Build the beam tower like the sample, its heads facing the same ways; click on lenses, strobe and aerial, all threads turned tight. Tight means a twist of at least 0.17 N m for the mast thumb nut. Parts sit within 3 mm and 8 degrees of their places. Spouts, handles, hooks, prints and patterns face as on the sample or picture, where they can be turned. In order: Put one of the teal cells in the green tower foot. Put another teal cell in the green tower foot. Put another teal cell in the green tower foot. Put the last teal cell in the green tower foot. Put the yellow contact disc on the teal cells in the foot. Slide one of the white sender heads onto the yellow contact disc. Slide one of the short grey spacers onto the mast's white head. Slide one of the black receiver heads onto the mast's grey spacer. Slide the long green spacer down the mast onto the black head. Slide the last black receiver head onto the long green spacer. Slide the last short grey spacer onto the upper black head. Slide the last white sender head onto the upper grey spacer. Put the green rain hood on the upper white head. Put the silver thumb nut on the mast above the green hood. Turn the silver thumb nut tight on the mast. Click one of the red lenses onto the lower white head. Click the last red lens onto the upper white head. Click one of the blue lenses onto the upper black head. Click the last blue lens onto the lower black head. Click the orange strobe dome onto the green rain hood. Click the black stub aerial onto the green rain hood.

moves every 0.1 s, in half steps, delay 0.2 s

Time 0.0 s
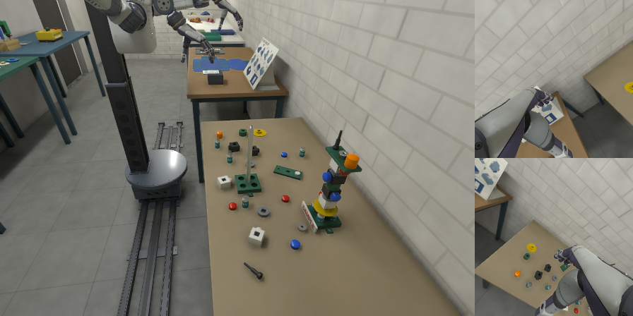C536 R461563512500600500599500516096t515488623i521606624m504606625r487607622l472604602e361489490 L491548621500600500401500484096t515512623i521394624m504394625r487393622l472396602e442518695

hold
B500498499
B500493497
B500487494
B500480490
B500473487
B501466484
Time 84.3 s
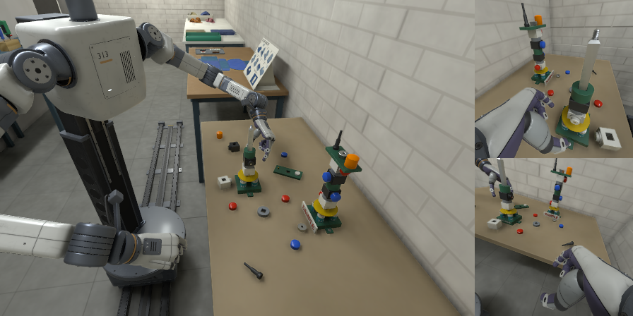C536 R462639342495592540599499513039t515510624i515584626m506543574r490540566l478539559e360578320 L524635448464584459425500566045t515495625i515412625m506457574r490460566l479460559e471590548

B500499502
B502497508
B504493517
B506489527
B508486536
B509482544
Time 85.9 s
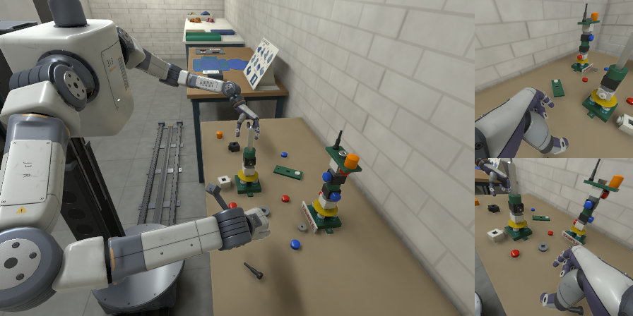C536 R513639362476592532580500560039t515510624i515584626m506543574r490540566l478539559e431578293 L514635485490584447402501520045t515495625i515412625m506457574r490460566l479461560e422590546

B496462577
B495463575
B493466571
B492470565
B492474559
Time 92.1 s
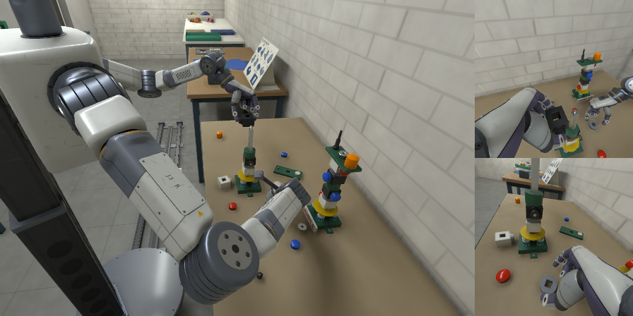C536 R530651397463591515538500592039t515510624i515584626m506543574r490540566l478539559e498584301 L513592444510584447402500482031t514486624i515425625m506455563r490458556l478459551e413584496

L505508480500502500500
L501520496
hold
hold
hold
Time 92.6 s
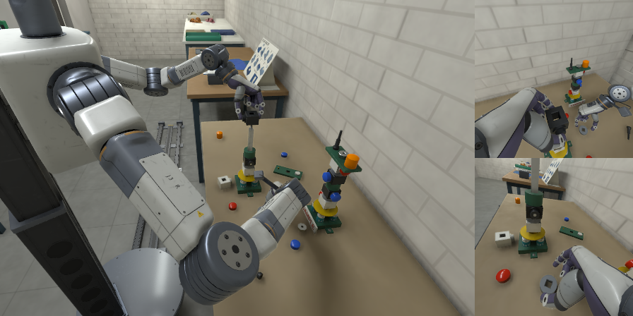C536 R530651397463591516538500592039t515510624i515584626m506543574r490540566l478539559e498584301 L515586434508584447401500484031t514486624i515425625m506455562r490458556l478459551e420581492

R500512500 L500512500499498499500
R500524503 L501524501497498500500
R500534503 L501528501
R501538501t500505500i500497500 L501524501
R500532500 L500520500
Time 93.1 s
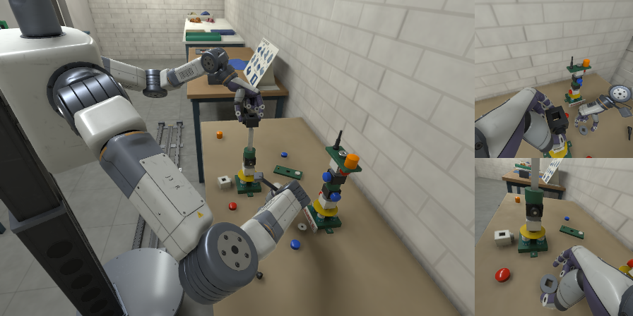C536 R530653397462591516538500592039t515510624i515584626m506543574r490540566l478539559e498585302 L515589434509584446401500483031t514486624i515425625m506455562r490458556l478459551e419583492

R499522499i500497500 L500518500
R500510500t500504500i500495500 L500522500
R500504500 L500530500t503477496r500499499
Rt499504500i499495500 L500544500
Rt499504500i499494500 L500556500
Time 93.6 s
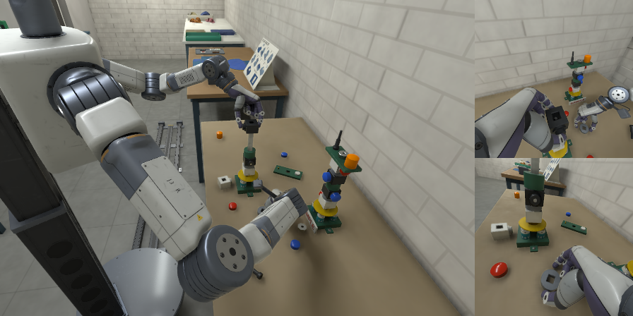C536 R530660397462591516538500592032t516515624i515580626m506543574r490540566l478539559e497589304 L515595434509584446401500483031t514486624i515425625m506455562r490458556l478459551e418586491

Rt499504500i500494500 L500562500
Rt499504500i500493500 L500558500e484520497
Rt499505500i500492500 L500548500
Rt500504499i501493498 L500534500
Rt500512498i501486497m500500498r500500498l501500498 L500520500
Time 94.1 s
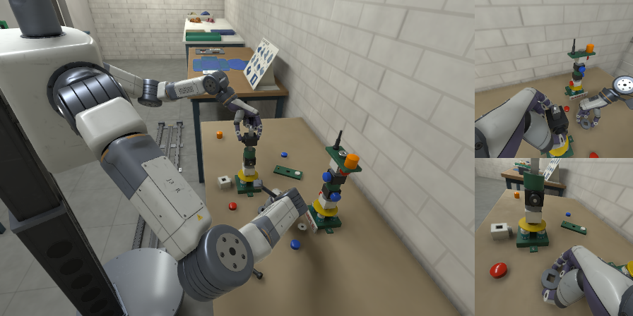C536 R531660397463591516538500592026t516518625i515574626m506543574r490540566l478539559e497589304 L515608434509584446401500483031t515486624i515425625m506455562r490457556l478459551e414592490

Rt501520495i502479494m500500497r500500497 L500512500
Rt501523495i503478494m500500497l501500497
Ri503478494m500500497r500500497
Rm500500497r500500497l501500498
Rm500500497l501500498
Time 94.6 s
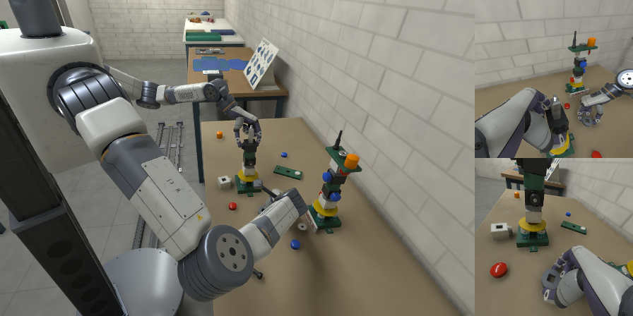C536 R530660397463591516538500592023t516520624i515572625m506543571r490540563l479539557e497589304 L515613434509584446401500483031t515486624i515425625m506455562r490457556l478459551e413594489

Rm500500497r500500497l500500498
R499494499 L500502500t501489499i501511498
R499476499m500500497r500501497l500500498 Lt500501500i500501500
R500450500500496500500t501519496i502481495m500500497l500501498 L500502500t500502500i500498500
R501426501500490500500t501513498i502487498r500501498 Lt500504500i500496500
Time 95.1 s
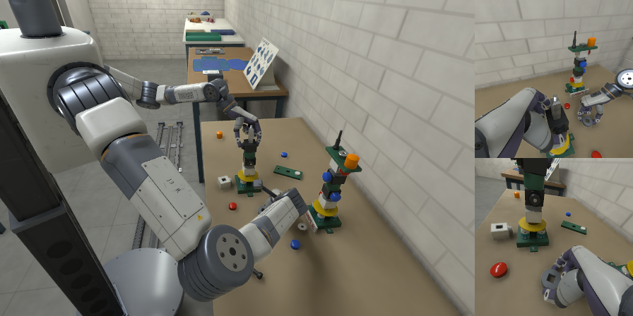C536 R530660397462591515538500592023t515520624i515572625m506543567r490540559l479539554e497589304 L515613434509584446401500483031t515486624i515425625m506455562r490457556l478459551e413594489

R500410508500486500500t500510498i501489498m500501498r500501498l500501498 L499500510t500506500i500492500m500501503r500501502l500501502
R495404520500482500500l500501499 L496492529500498500500t500505500i500492500m500501506r500504503l500501504
R490400529501480501500m500501499r500501499l500501499 L492488541499488499500t500501500i500495500r500501505l500501503
R488398535501480501500r499502499 L488490540498474496500m500500506r500501503l501501505
R485400538500480500500i502489498 L484502526498466496500m500500505r500499505l501501504
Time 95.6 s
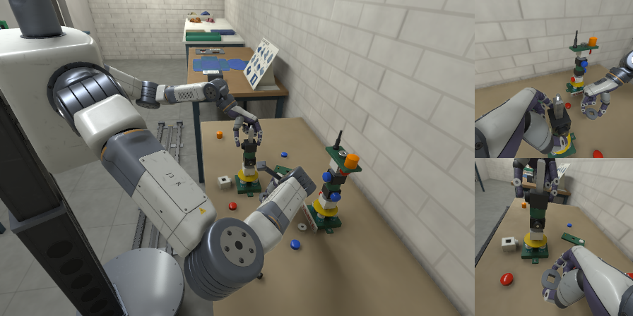C536 R530641399462592512530500595024t515519624i515572626m506544563r490541556l478541551e501581302 L515613436509584446401500483041t515493624i515417625m506456565r490458558l478459553e412594490

R486400539500478500500e530488535 L479514511498460496500m500501505r500501505l501501504
R485402540499480501500e533490544 L476524500498460496500r500501505l500500502
R485404543499480501500 L476528494498460496500r500500502l500500501
R481408548500480500500 L477528493498460496500m500500501r500500501
R480408552501480501500 L477528490498460496500
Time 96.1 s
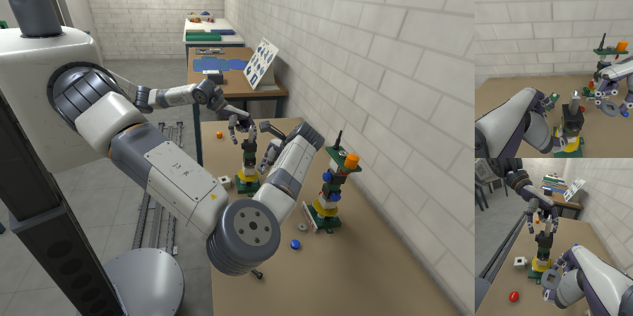C536 R526615408460592505512500599025t515519624i515572626m506545563r490543556l478542551e508577309 L511615442527582450411502455041t515492624i515415625m506457573r490460565l479461559e403601489

R484430542501484501500 L482520490498468496500e486522477
R491464522 L493510493499484499500e504482520
Le515454549
Le518444554
R503502500500500500500 Le520438553
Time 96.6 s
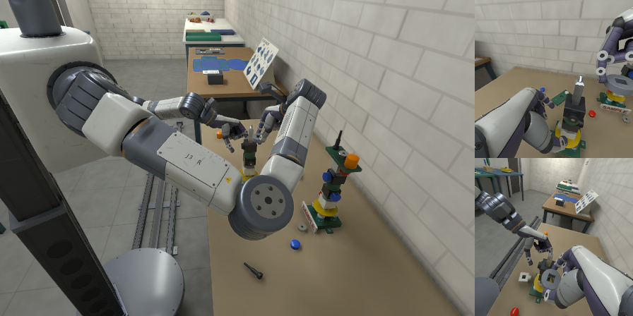C536 R522596418460591499498500600025t515519624i515572626m506545563r490543556l478542551e515577323 L507620440543580459427504431041t515492624i515415625m506457574r490460566l479461559e399607484

Le521436548
R500500500 Le522434544
R496492510500498500500 L497504500500496500500t500499500i500502500e521448530
R486466536500490500500t502511499 L488514495499480499500t500492500i500508500m500500499r500500499e513490501
R476448562500484500500 L481522491498466496500t500499500i500502500m500499500r499500500
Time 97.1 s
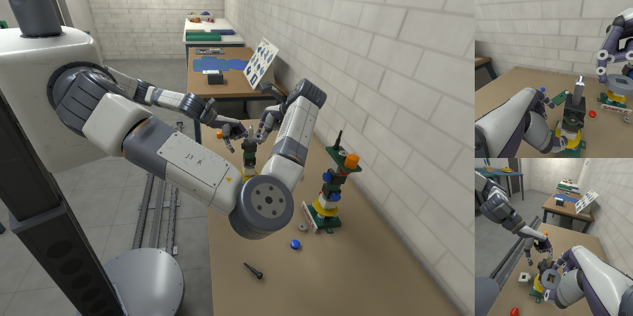C536 R523596418460591499497500600025t515519624i515572626m506545563r490543556l478542551e515577323 L507620440543580459427504431041t515492624i515415625m506457574r490460566l479461559e404592497

R471448574500482500500 L478526486498462496500t500499500m500500501
R474468565500484500500 L478528486498460496500i500498500m500500501r500500501
R485502538500490500500 L479528484498460496500e507546450
R496522513 L481530485498460496500e509540449
R500520500 L482528484498460496500e511538446
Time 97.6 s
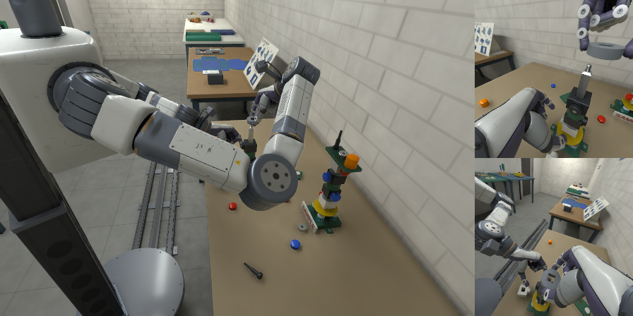C536 R517586432460591494485500599025t516519625i515572626m506545563r490543556l478542551e519576340 L503625439555578471448505415037t515489624i515418625m506456575r490460566l478461559e406598491

L481528483498460496500e510538441
R500502500 L479528484497460497500e509536439
L481528485497460497500e509532439
L482530487498460496500
L482530484498460496500e502534429
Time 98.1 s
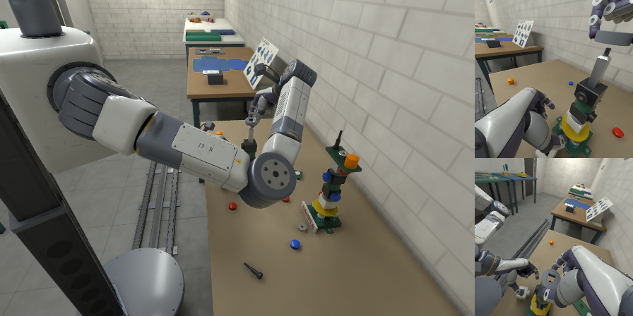C536 R517589434460591494484500599025t516519625i515572626m506545563r490543556l478542551e519578342 L498632436565576491482504402036t515489624i515418625m506456575r490460566l479461559e408608476

L482528484498460496500
Rt500511498 L484528485498460496500
L485528487498460496500
L487530488498464496500
L491534492499474499500e506506457
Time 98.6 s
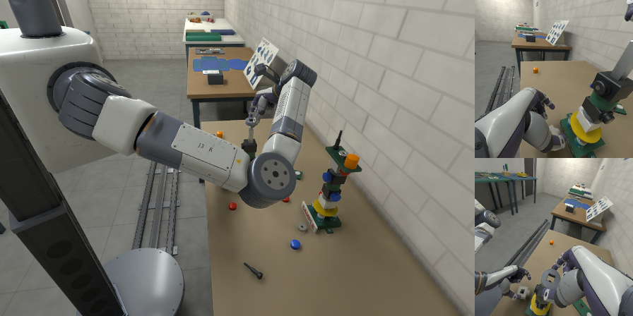C536 R517589434460591494484500599025t516519625i515572626m506545563r490543556l478542551e519578342 L494640433567573514518502402036t515489624i515418625m506456575r490460566l479461559e409615459

L497532497499484499500e509498481
L500520500e507496495
R500500500 L501508501500498500500
hold
hold
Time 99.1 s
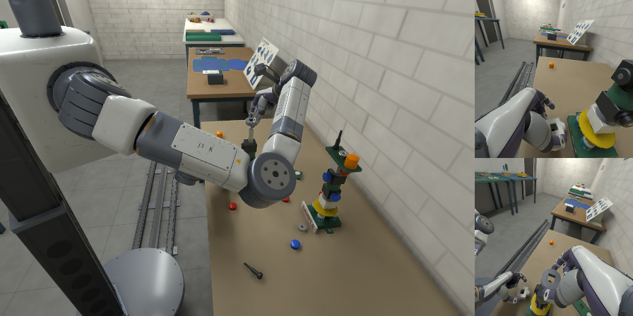C536 R517589434460591494484500599025t516519625i515572626m506545563r490543556l478542551e519578342 L492647432564572526538500407036t515489624i515418625m506456575r490460566l479461559e411617450

R500512500499500501500 L500510500
R501524499 L499524501
R500528500497498500500 L499538501497500500500
R500524500 L500542500t500495500i500505500e499502501
R500520500 L500534500e504498504
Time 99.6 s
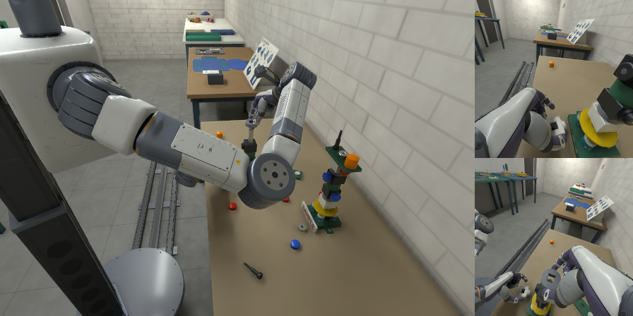C536 R517592433459591493484500599025t516519625i515572626m506545563r490543556l478542551e518579342 L492650432564572526538500407036t515489624i515418625m506456575r490460566l479461559e410617449

R500520500 L500524500t500495500i500505500
R500520500 L500512500t500496500i500505500
R500526500 Lt500496500
R500534500 L500500500t500496500i500505500
R500540500 Lt500496500i500504500
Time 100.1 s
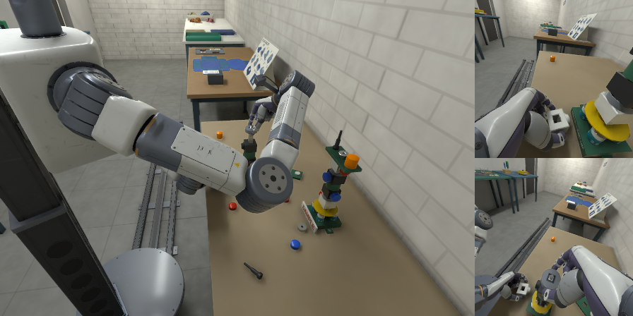C536 R517597433460591492483501599025t516519625i515572626m506545563r490543556l478542551e518581341 L492657432564572526538499407028t515484624i515424625m506456575r490460566l479461559e410617449

R500538500 Lt500496500i500504500
R500528500 Lt500496499i500504499m500500499
R500518500 Lt501488498i501512498m500500497r500500497l500500498
R500510500 Lt501480495i502519495l501500497
R500506500 Lt502479495i503520495m500500497r500500497
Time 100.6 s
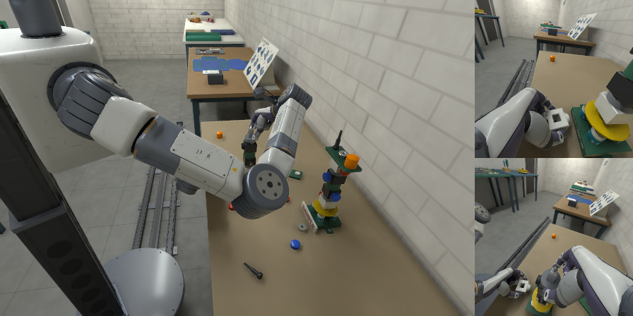C536 R517606433460591492483501599025t516519625i515572626m506545563r490543556l478542551e516584340 L492657432564572526538499407023t515480625i515427625m506456574r490460566l479461559e410617449

Lt502478494i503521494m500500497r500500497l501499497
Lt502478495m500500497r500500497
Lm500500497r500500497l500500498
Lm500500497r500500497l500500498
Rt500506499i501494499 L500488500500502500500
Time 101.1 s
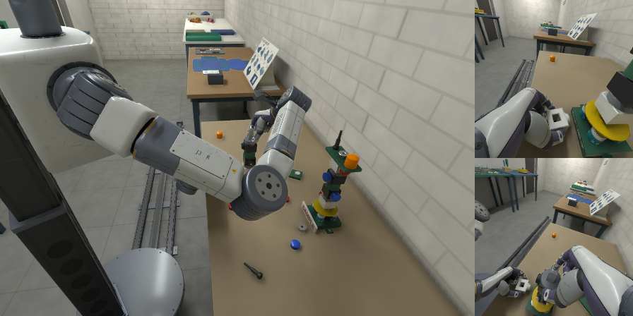C536 R517608433460591492483501599025t516519625i515572626m506545563r490543556l478542551e515584340 L492657432564572526538499407021t515479624i516429625m506456570r490460561l479460555e410617449

R500502500t500501500i500499500 L500468500500506500500m500500497r500499497l500499498e489506503
Rt500498500i500502500 L501454514500514500500e481506524
Rt500496500i500504500 L500448535500526500500m500500497l500499498e473500559
R510500501t500493500i500509500m500499503r500499502l500499501 L504446555501536499500e459498581
R527492506t499495500m500500506r500498506l501497503 L505450566501540499500m500499498r499499499l500499499e452492589
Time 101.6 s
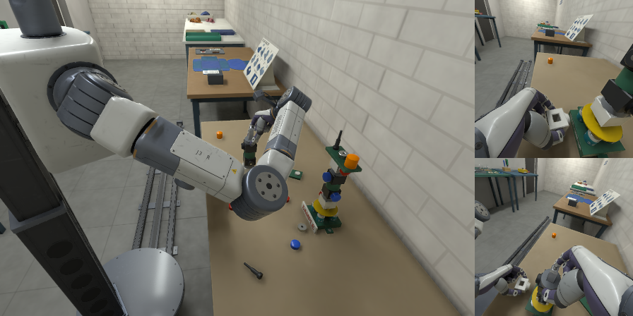C536 R517608433460591492483501599026t516518625i515573626m506545563r490543556l478542551e515584340 L492652432565573522533499406021t515479624i516429625m506456565r490459557l479459552e408618451

R545494503501506496500t499498500i500504500m500500506r500499504l501498505 L506452568501540499500e456482597
R556506491499516489500m500500506r501497504l501499503 L509448565500540500500e464468600
R558528474498524482500t500494500i500505500m500499505r500499505l500500502 L513442557500540500500r500498499e470460597
R552546458499528477500m500499504l500500502 L517436547500540500500e475452588
R540560447497530476500m500500503 L519432536500542500500e481450577
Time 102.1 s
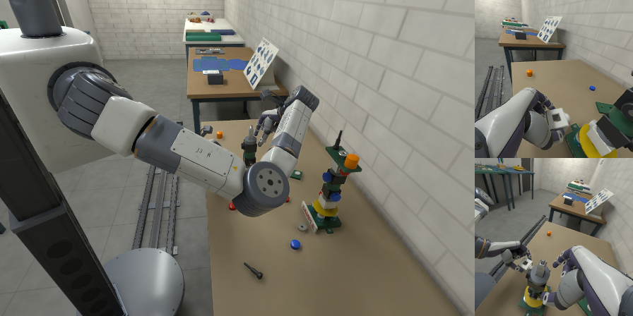C536 R525608433462592494488502599035t515513625i515581626m506544569r490541561l478539555e516583340 L494639447569572500500500400022t515479624i516429625m506455563r490459556l478458551e398614474

R534564444497530476500r500500502l501500502 L521428530500540500500e487446572
R533566446497530476500l501500502 L524426524500540500500e492442566
R533566446499530477500r500500501 L528424520500540500500e498440560
R531564447497528479500l500500502 L526426513499540499500e501440552
R528564448497526479500 L527424508499540499500e504438547
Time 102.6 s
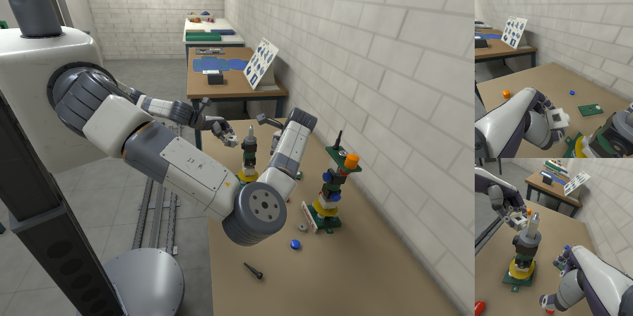C536 R537622421481598499515504599044t515507625i515586626m506544574r490540566l479539558e512583323 L499621456564572475464500407022t515479624i516429625m506455563r490457556l478458551e394601494

R524554455499524480500 L527424506500540500500e509436541
R521542465498518485500 L530426503500542500500e513432536
R513528479498512490500 L531428496500540500500e519434530
L532426491500540500500e525436523
R501504499 L532430480500540500500t504479495i502521494e532440515
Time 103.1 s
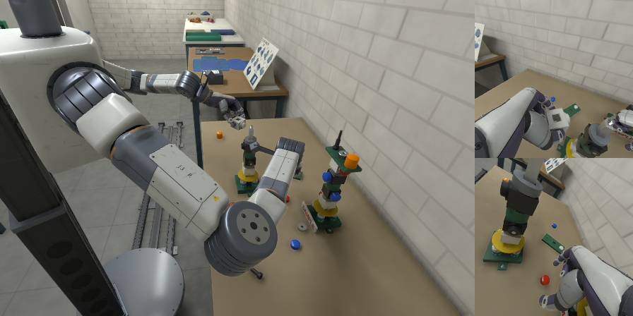C536 R544637409498600500536501593044t515506625i515586626m506544574r490540566l478539560e506582311 L505602457551572454433500426022t515479624i516429625m506455563r490457556l478458551e396585506

L531436466499540499500e537446507
L529450450499540499500
L526466438500540500500
L523480429500540500500t501478494
L520490427500540500500
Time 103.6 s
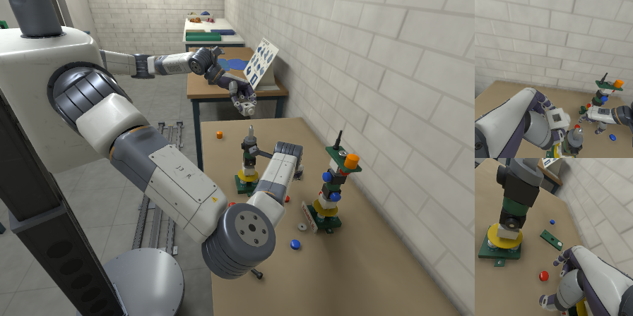C536 R545639408500600499539501592044t515506625i515586626m506544574r490540566l478539560e506582310 L513585449532572438411500454022t517479624i515429625m506455563r490457556l478458551e405570509

L515506441500532500500
L508526467500520500500
L502530489500510500500
L500518500
L499504501
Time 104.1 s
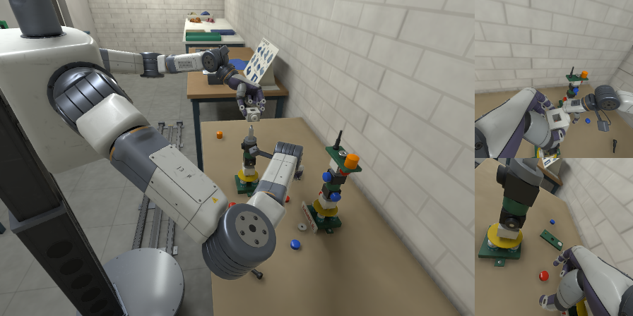C536 R545639408500600499539501592044t515506625i515586626m506544574r490540566l478539560e506582310 L517584434512572432402500482021t517479624i515428625m506455563r490457556l478458551e416568503

hold
Lt500479495
hold
hold
L500512500500502497500
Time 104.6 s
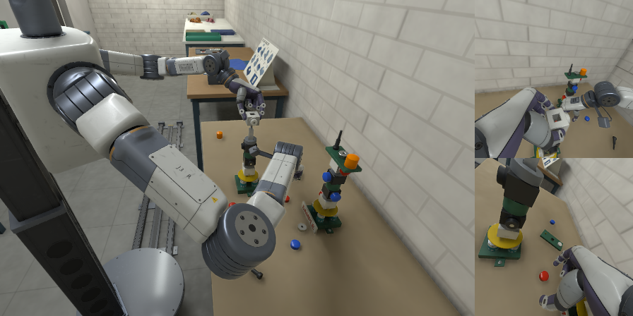C536 R545639408500600499539501592044t515506625i515586626m506544574r490540566l478539560e506582310 L516587434511572432401500484021t516479624i515428625m506455563r490457556l478458551e415570502

L499524499498504496500
L499530499
L499524501
L499520501
L500518500e497504500
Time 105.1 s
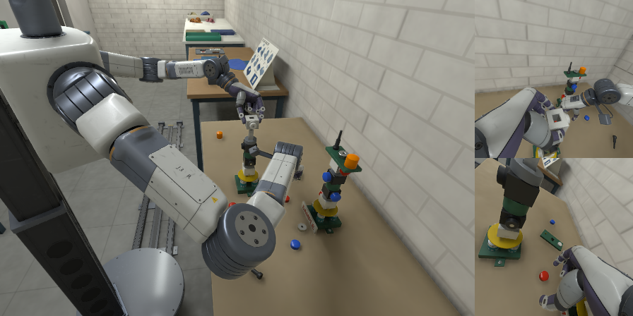C536 R545639408500600499539501592044t515506625i515586626m506544574r490540566l478539560e506582310 L516590433511572431401501486022t515479624i515429625m506455563r490457556l478458551e414572502

L500524500e497504500
L500530500
L500534500
L500532500
L500524500
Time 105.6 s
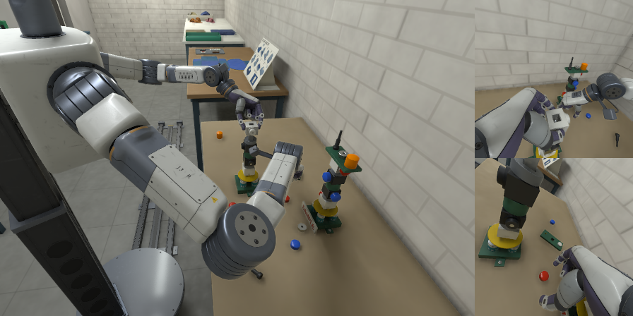C536 R545639408500600499539501592044t515506625i515586626m506544574r490540566l478539560e505582310 L516597434511572431401501485022t515479624i515429625m506455563r490457556l478458551e413575502

L500514500
hold
L500502500
hold
hold
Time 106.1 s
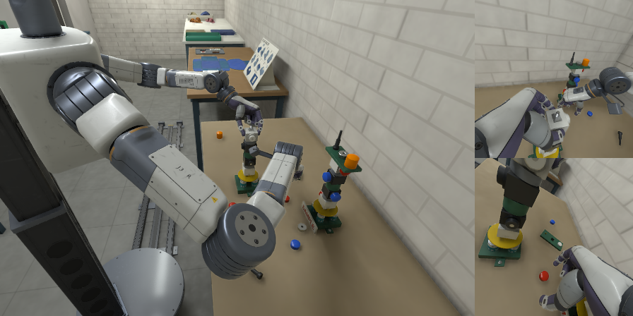C536 R545639408500600499539501592044t515506625i515586626m506544574r490540566l478539560e506582310 L516602433511572431401502485022t515479624i515429625m506455563r490457556l478458551e413577501

L500502500t501489498i501511498
R501498501 L500504500t499500500i500501500
R507494517 Lt500502500i500498500
R513490536 L499500501t499504500i500496500
R520482561 L498488511t499507500i500494500m500501503r500501502l500501501
R527478578 L493474526t500502500i500498500m500501505
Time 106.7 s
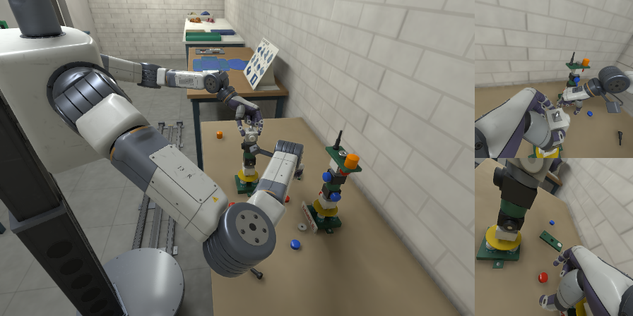C536 R546638410500600499539501592044t515506625i515586626m506544574r490540566l478539560e506583311 L516602433511572431401502485025t516481624i515426625m506455563r490457556l478458551e413577501

R530472592 L478462539t500499500i500501500m500500506r500503503l501503503
R532472599 L456458546i500502500m500500506r500501505l501502505
R534480603501500499500 L432464546m500500505r500501504l501501503
R534496600 L413472543m500500504l500500502e416484546
R532524593 L403478539m500500503r500500502l500500502e407484543
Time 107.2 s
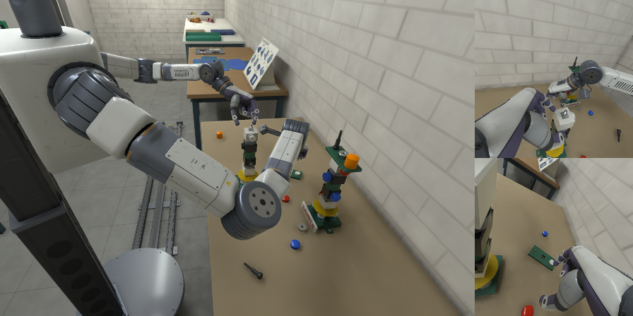C536 R554632432500600499539501592044t515506625i515586626m506544574r490540566l478539560e511589332 L510594442511572431401502485027t515483624i515424625m506456570r490459560l479461555e407574506

R527552581 L403478536r500500502e406484536
R520572561 L410480532r500500502e408488528
R515578543 L421482528r500500502l501500502e418486520
R508570521 L439488523r500500502e434486513
R503552505 L457492515r500500502
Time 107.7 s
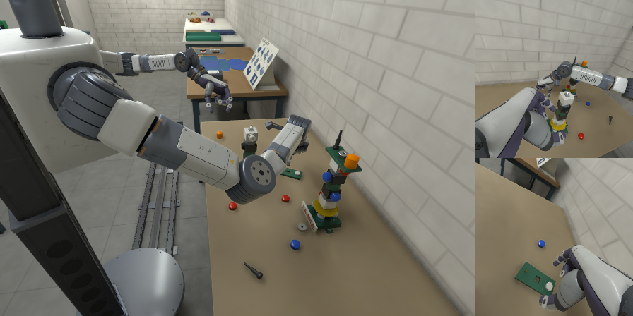C536 R560642453499600500538501592044t515506625i515586626m506544574r490540566l478539560e512591358 L486589452512572431401502485027t515482624i515424625m506456574r490459564l478461557e384571516

R501530499 L478496507l500500501
hold
hold
hold
hold
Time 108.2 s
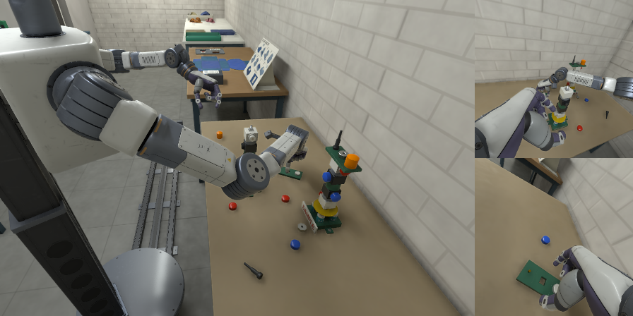C536 R561651454500600500539500592044t515506625i515586626m506544574r490540566l478539560e509593363 L478587454511572431401502485027t515482624i515424625m506456574r490459566l479461559e374568518

hold
Rt500498500i501503500m500500504
Rt500492500i503510500m499505522
Rt500486500i506512500m498522542
Rt500484498i506512499m500554544
Rt500489498i506510498m500553528
Rm502540509
